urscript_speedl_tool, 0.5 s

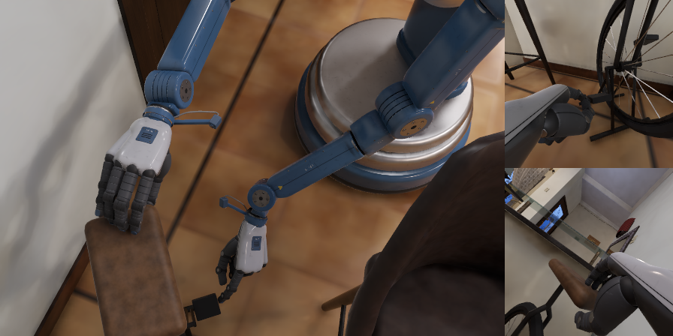R -203 1010 393, -20 67 -72, -17 -74 -65, 65, tips 21 23 176, 29 108 178, 6 110 178, -18 106 173, -39 128 155. L -58 1529 429, -57 81 -15, -27 -1 96, 0, tips 46 -111 134, 39 -152 174, 8 -57 91, -14 -53 84, -31 -53 77. Camera 1708, 2 89 45, 100 -2 0

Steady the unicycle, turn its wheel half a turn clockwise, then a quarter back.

speedl(in_tool([0.000, 0.000, 0.000, 0.00, 0.00, 0.00]), a=5) # right
rq_move(161) # right
set_thumb([0.000, 0.000, 0.000]) # right
set_index([0.000, 0.000, 0.000]) # right
set_middle([0.000, 0.000, 0.000]) # right
set_ring([0.000, 0.000, 0.000]) # right
set_little([0.000, 0.000, 0.000]) # right
speedl(in_tool([0.041, 0.057, -0.058, 0.01, 0.02, 0.06]), a=5) # left
rq_move(255) # left
set_thumb([0.000, 0.000, 0.000]) # left
set_index([0.004, -0.005, -0.001]) # left
set_middle([0.000, 0.000, 0.000]) # left
set_ring([0.000, 0.000, 0.000]) # left
set_little([0.000, 0.000, 0.000]) # left
